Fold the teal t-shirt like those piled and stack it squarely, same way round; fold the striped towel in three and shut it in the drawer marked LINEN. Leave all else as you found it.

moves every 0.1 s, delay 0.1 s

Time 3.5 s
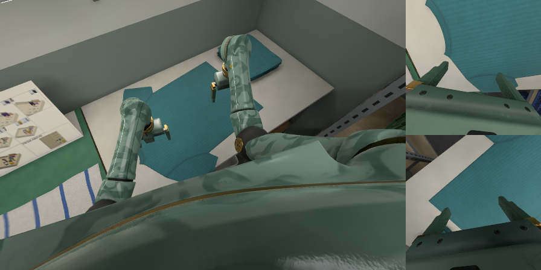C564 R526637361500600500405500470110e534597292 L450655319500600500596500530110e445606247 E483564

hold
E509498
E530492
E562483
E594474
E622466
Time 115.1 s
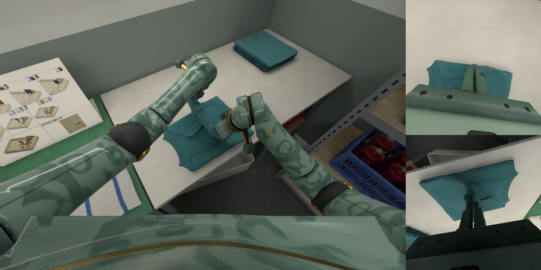C558 R518625330479593531418501443004e579602269 L485625377474588539582499557004e459580295 E500558

R493505494502499498500e492505494 L493505495502500497500
R492505494502499497500e489506492 L492506494502500497500
R493506495502499497500e489505493 L491506494502500497500
R492507495502499497500e489505493 L491507494502500497500
R491508494502499496500e487507490 L491508494503500497500
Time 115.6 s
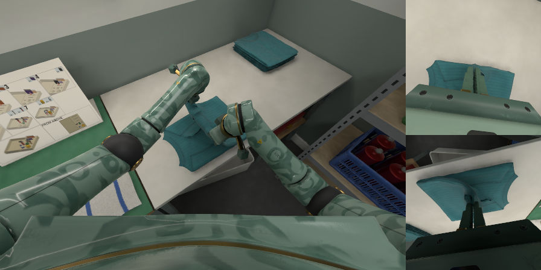C558 R514628327483592534419507442004e573605265 L481628374479588543582492556004e452588290 E500558

R491508493503498496500e484508487 L491508494503500496500
R491509493503498496500e484508485 L490509493503500496500
R491510493503499496500e482507484 L490510493503500496500
R491510493503498496500e482506483 L491510493503500495500
R491511493503498495500e481506483 L491511493503500495500
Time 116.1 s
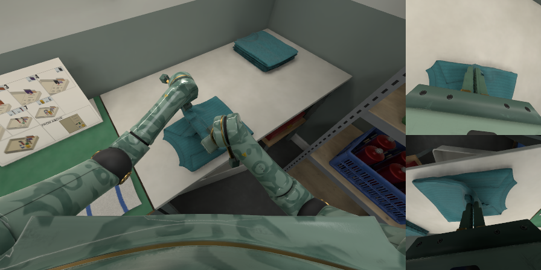C558 R509633324488592538421515440004e566609259 L477633371485587547582484556004e445594285 E500558

R491512493503498495500e481505483 L490512493504500495500
R491512493503498495500e486503486 L490513493504500494500
R491512493503498494500e491502491 L491513494504500494500
R491513494503498494500e494501493 L492513494504500494500
R492513495503498495500e495501494 L493512494504500494500
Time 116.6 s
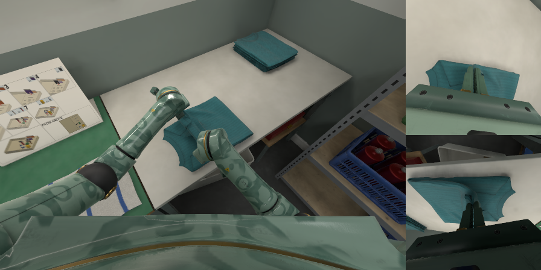C558 R504640320496590543426527438004e557611250 L471640367495584554579470554004e433600276 E500558

R493512495503498495500e496501494 L493512495504500495500
R494511495503498496500e496501495 L494512496503500495500
R495511495503498496500e497501495 L495511496503500495500
R495510496502499496500 L494511496503500496500
R495509496502499496500 L495509496503500496500
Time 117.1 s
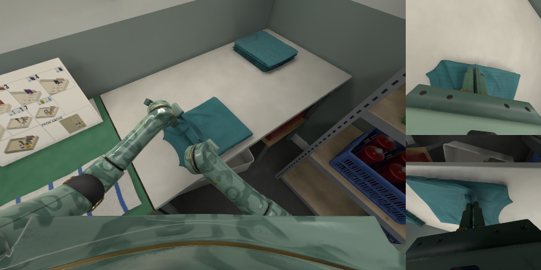C558 R500647318503588548431536437004e554611248 L468647364503581559575459552004e427602270 E500558

R496509497502499497500 L496508496503500496500
R497508498502498497500 L497508497503500497500
R498507498501498497500 L497508498502500497500
R497506498501499498500 L497507498502500497500
R498506498502499498500 L497505498502500498500
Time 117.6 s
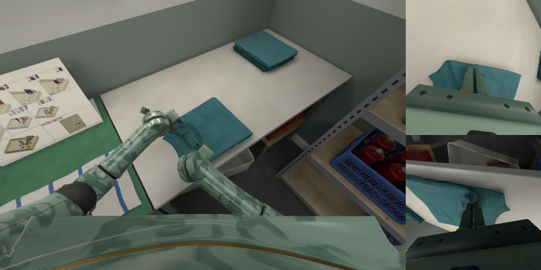C558 R498652316507586550435542436004e553611246 L466652363508577563572452549004e423604266 E500558

R499505498501499498500 L498504499501500498500
L500503499
R499500500500500499500
hold
R500500499
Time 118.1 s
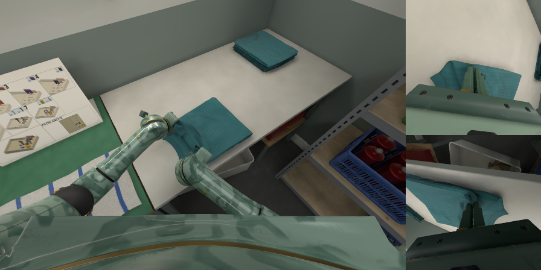C558 R498654316508585551437545437004e552611246 L465654362510576564571450549004e422604266 E500558

hold
hold
hold
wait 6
R498500497 L497500498
R495500496 L494500496
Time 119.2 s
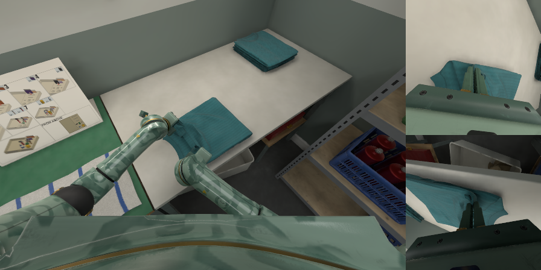C558 R497654315508585551437544436004e552611246 L465654362510576564571450549004e422604265 E500558

R493500495 L493500495
R494500495e498499501 L494500496
R495500496e501499504 L495500497
R496500497e501499505 L495500497
R495500497e500500503 L495500497
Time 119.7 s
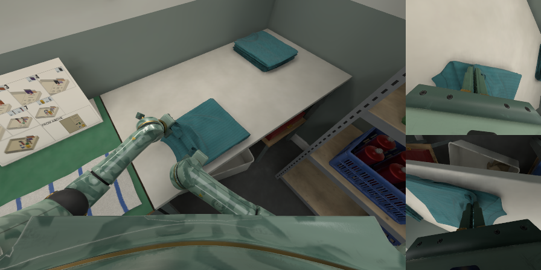C558 R494654313508585552437545436004e551611247 L461654360510576564571450549004e419604263 E500558

R496499497500500501526e499500501 L496499497501500500526
R496499497e500500502 L496499497500500500500
R496500497500501501500e501499504 L497499497499500501500
R497499498499501503500 L497499497498500503500
R497498498498501504500 L497499497498499503500
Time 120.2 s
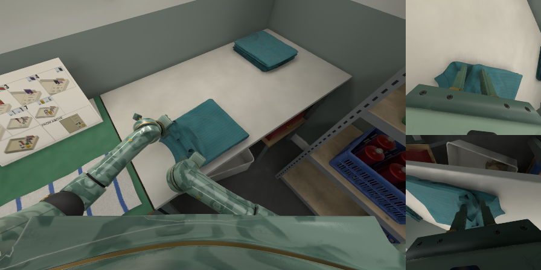C558 R492654312507586551435543437030e551611248 L459654358508577563572452549030e418604262 E500558

R497498497497501504500 L497497498498499503500
R497498498498501504500 L497497498498500503500
R498498498498501504500 L498497499498500504500
R499497498497502505500 L499497499497500505500
R499497499496502506500 L500496499495500506500
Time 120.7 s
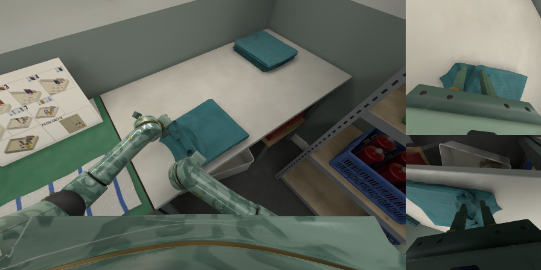C558 R491653311501588547431535437030e551611247 L458653358503580560575458551030e418604263 E500558

R500497500496503507500 L500497499494500508500
R501496501496503507500e500501494 L500497500494500509500
R503496501495503507500e501501495 L502495501494500509500
R503495501495503508500e503501498 L503495502494500509500
R504495502496503508500 L505495503494500508500e515495516
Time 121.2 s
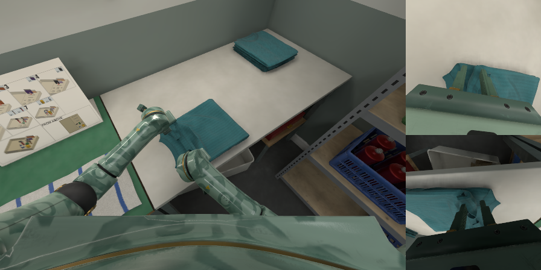C558 R492650311490592539423518439030e552612245 L458650358489586551580477555030e426603269 E500558

R505494503496503507500e501501496 L506494503494500508500
R506494504495504507500e499500496 L505493504494500509500
R506494504495503507500 L507493504494500509500
R506494504496503507500e500500497 L508493504494500508500
R505496503498502504500e498501496 L505496502496500505500
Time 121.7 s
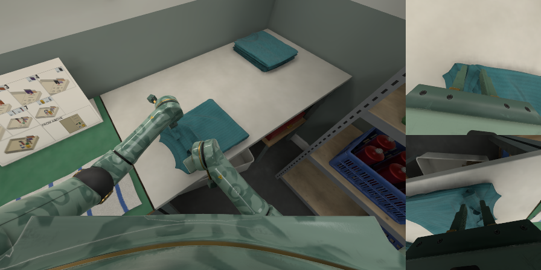C558 R495647313480593532418502443030e552612243 L462647360476588540583497556030e436599277 E500558

hold
R499499500500500500500 L499499500
hold
R501499501500500500483 L501499501500499500483
R507498506499498499500 L508499504
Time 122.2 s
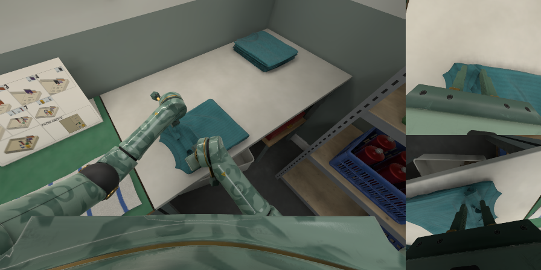C558 R495647314479593531418501443028e552612243 L462647361474588539582499557030e437599278 E500558

R512497512499495497500e502498511 L515498507
R513497514498494497500e498498510 L518497508
R512497512498494497500e496498509 L517497507
R511498511499494496500e499498511 L514498506
R510499510499494496500e500498511 L513498506
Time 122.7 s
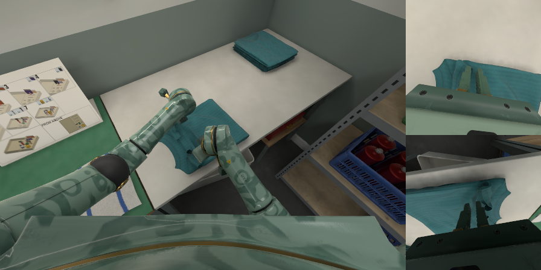C558 R501646320481594527424503435013e552611248 L470646364474588539582499557013e444596282 E500558

R509499508498494497500e502498511 L511499505
R507499506498495497500 L509499504
R505501504499496497500 L506501503
R503503502499497498500 L504502502
R503506501 L502506501
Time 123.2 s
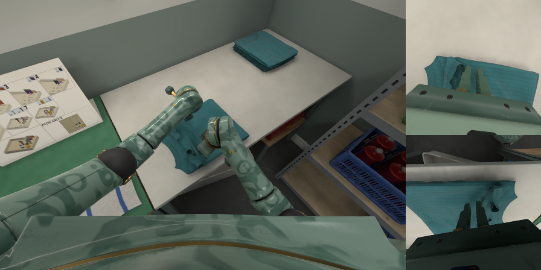C558 R505646324484596523431506428013e553610254 L475646367474588539582499557013e449593286 E500558

R502510501 L502510501
R501513501 L502513501
R501514501 L502514500
R502513500 L501513500
R501510499 L500510500
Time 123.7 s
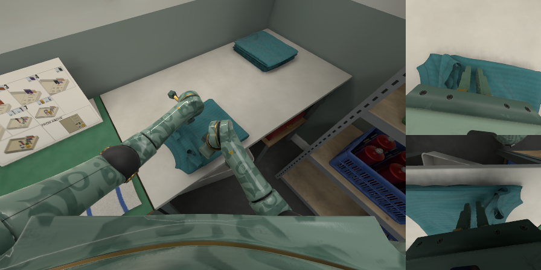C558 R506653325484596522431505428013e552610251 L476653368474588539582499557013e451591287 E500558

R500507499 L500506500
R499503499e502500500 L499503499
R496501497 L496501497
R493500495 L493500495
R490500493e498500498 L491500493
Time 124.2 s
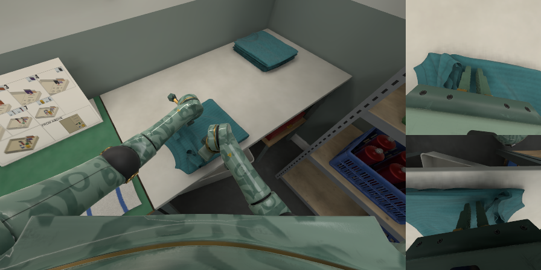C558 R505655324484596522431506428013e551610251 L475655367474588539582499557013e451592286 E500558

R489500492e501500500 L489501491
R489500492e503500501 L487500491
R488500491e501500500 L487500491
R487500491e501500500 L488501491
R488500491e499500500 L488501492
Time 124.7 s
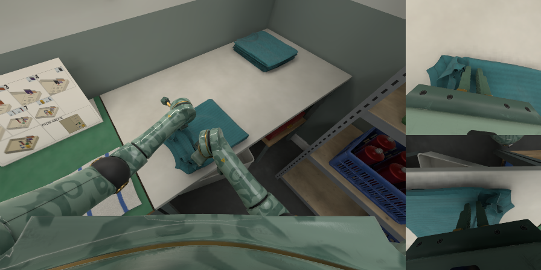C558 R498656319484596523431506428013e551610251 L468656362474588539582499557013e443597281 E500558

R489500492e499500500 L489500492
R489500492e499500500 L489500492
R489500492e498500500 L489501492
R489500492e499500501 L488501492
R488500492e498499501 L488501491
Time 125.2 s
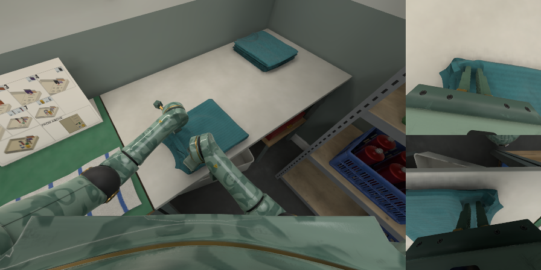C558 R492656315484596522431506428013e551610251 L462656358474588539582499557013e438600277 E500558

R488500492e499499502 L488500492
R489500492e500499503 L489500492
R490501492e500500503 L489500492
R490501493e500499503 L490501492e487502494
R490500493e500499503 L490501493
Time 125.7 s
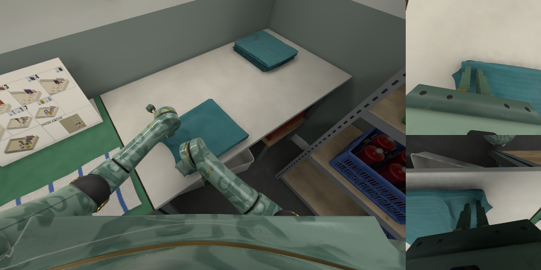C558 R485656310484596522431505428013e550610252 L455656353474588539582499557013e430603271 E500558

R491500494e500499503 L492500495
R493499495e500499503 L493500495
R495497496e500499502 L494497495
R495494496501500500500e499499502 L495494496
R496489497 L496489497
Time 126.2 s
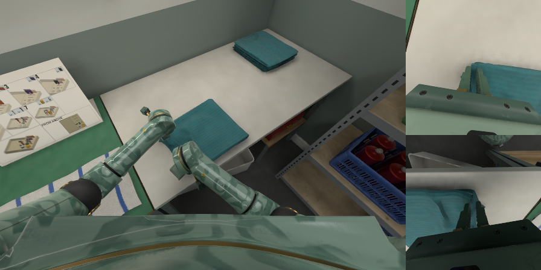C558 R482655307484596523431506428013e549609254 L452655350474588539582499557013e426603269 E500558

R497484498 L496484498
R497481498 L497481498
R498480498 L498481498
R499488498 L499488499
R500496500
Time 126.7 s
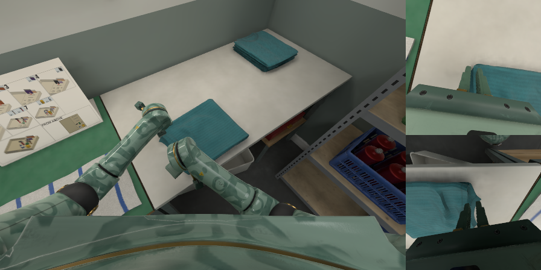C558 R481646306484596523431506428013e549609256 L450647349474588539582499557013e425604267 E500558

hold
hold
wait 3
R499499500
hold
hold
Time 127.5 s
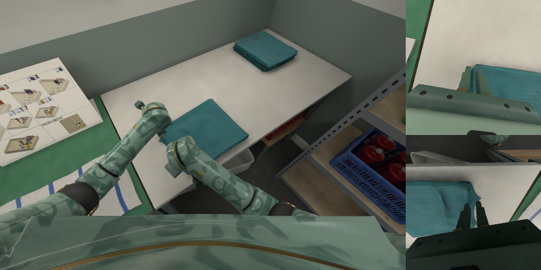C558 R480646307484596523431506428013e549608257 L450647350474588539582499557013e425604268 E500558

hold
hold
Re506498509
Re510496516
R501500501
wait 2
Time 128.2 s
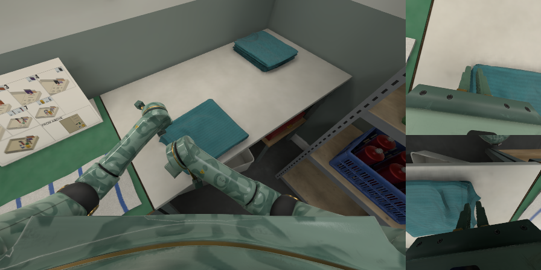C558 R480646307484596523431506428013e551607261 L450647350474588539582499557013e425604267 E500558

hold
B501499500
B504495502
B508489503
B511484504
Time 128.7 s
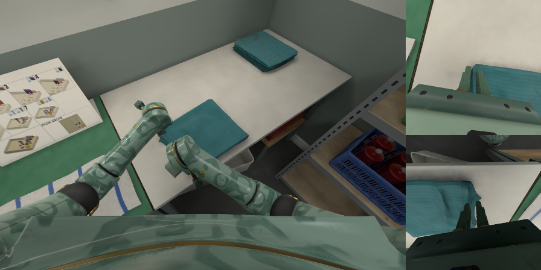C558 R481646307484596523431506428013e553607262 L451647350474588539582499557013e427604269 E500558

B515479506
B519474508
B521471509
B524467509
B527464510
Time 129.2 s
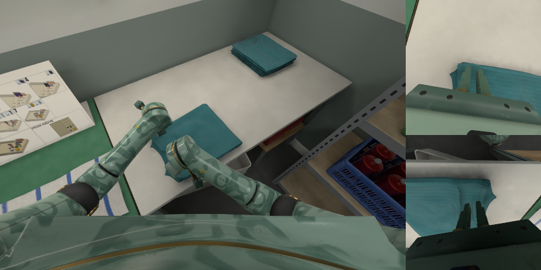C558 R480646307484596523431506428013e553607262 L450647350474588539582499557013e427604269 E500558

B529461511
B529459512
B531457512
B532457512
B531457512
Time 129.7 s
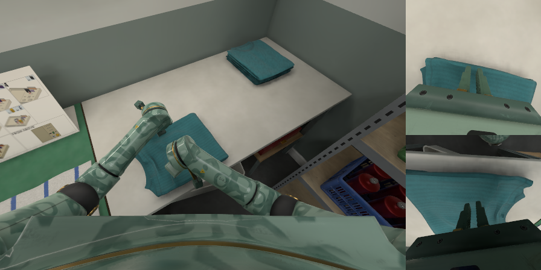C558 R480646307484596523431506428013e553607263 L450647350474588539582499557013e427604269 E500558

B531457512
B530459512
B529460512
B527463511
B526465510
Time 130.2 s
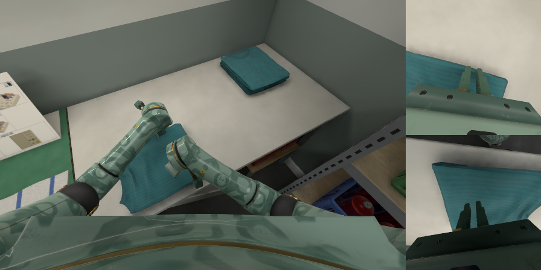C558 R480646307484596523431506428013e551607260 L450647349474588539582499557013e425604267 E500558

B523470508
B519474507
B516478506
B512482505
B509487504
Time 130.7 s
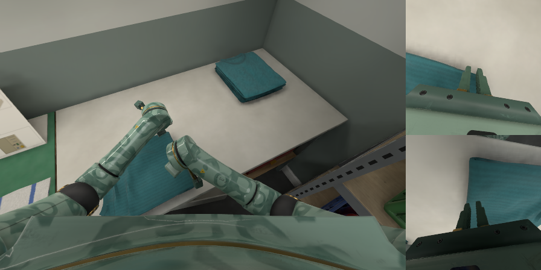C558 R480646307484596523431506428013e552607261 L450647350474588539582499557013e426604268 E500558

B506493502
hold
hold
hold
hold
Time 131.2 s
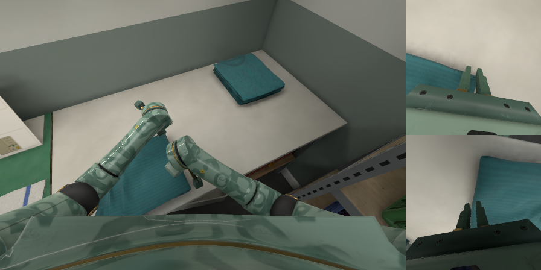C558 R480646307484596523431506428013e552607261 L450647350474588539582499557013e426604268 E500558

hold
hold
hold
R500500498499500500535 L501500499497508502535
R499500496498501500500e496502493 L502500499494516504500
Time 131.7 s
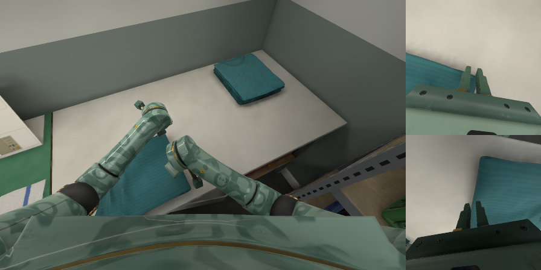C558 R480646307484596523431506428018e551607261 L450647350474588539583500556013e425603268 E500558

R499500495498501501500e494503490 L501500500493519505500
R498501494498501501500e495502491 L501500499492522506500
R499501493497501500500e494501492 L502500499491525507500
R499501493497501500500e495501493 L502500498490526507500
R498501493497501501500e498501497 L502500498489528507500
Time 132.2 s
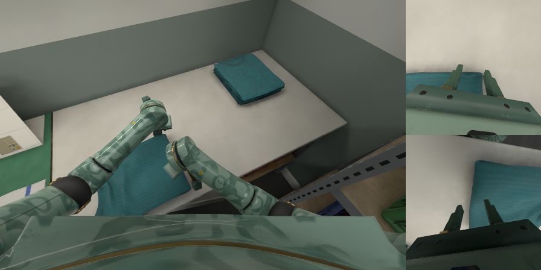C558 R480647304484597518430502429048e548609256 L451647349479591535597516516048e420600272 E500558

R499501493497501501500e501500501 L501500498488530508500
R499502493496501501500e501500501 L502500498488532509500
R499502494496502501500e499500500 L502500497487534509500
R499502493496502501500 L502501497487534509500
R499502493496501501500 L502500497487535509500
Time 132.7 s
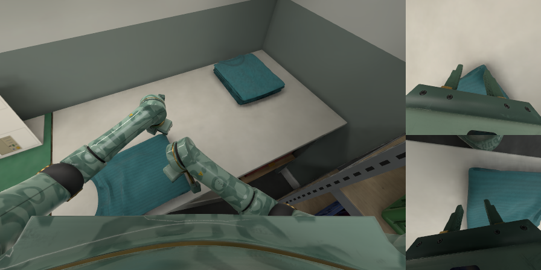C558 R479648300483598512428496431048e548609255 L452647348482595525584528453048e417594279 E500558

R499502494496501501500 L501500497486536509500
R499502495496502501500e502499504 L501500497486537509500
R500503495496502501500 L502501497487538507500
R501503495496502501500 L503501497488539504500
R500502495496501501500 L503502496488539502500
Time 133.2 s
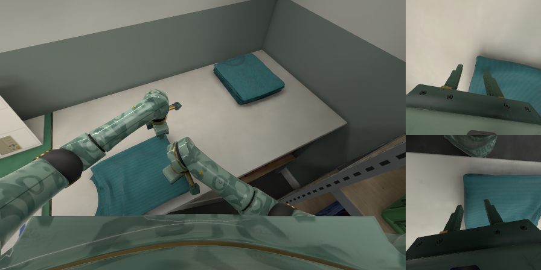C558 R479649297481598506426490433048e549609256 L453648346480597514534521408048e417590284 E500558

R500502496496501500500 L503502496488540502500
R501503497496501500500 L503503496488539503500
R501503498497501501500 L503503496488538503500
R501504498498501501500e502500501 L502503496489537503500
R501504498498501500500e503499504 L502503496489536502500
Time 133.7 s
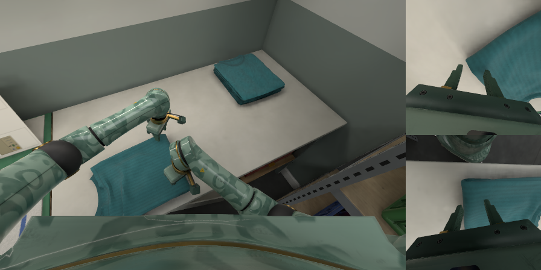C558 R479651296480598499425484436048e548609255 L455650344482598505461497408048e417586288 E500558

R501504498498501500500e501500502 L502504496489534502500
R501504498498501500500 L501503497490532502500
R501503498498501500500 L500503498492525502500
R500503499498501500500 L500504498495518501500
R500503499498501500500 L501505498498509500500
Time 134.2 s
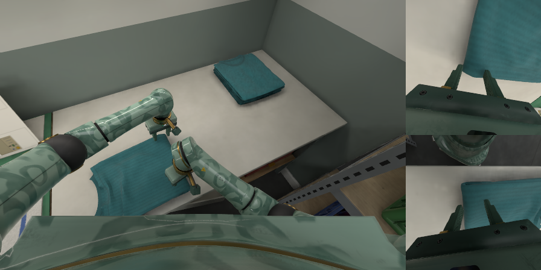C558 R479653295480598495424482438048e548609256 L455652343479598497414480452048e421585290 E500558

R501503499 L501505498
R501503499499500501500 L501505499500500500500
R501502499498500501500 L500505499
R500501499499501500500
hold
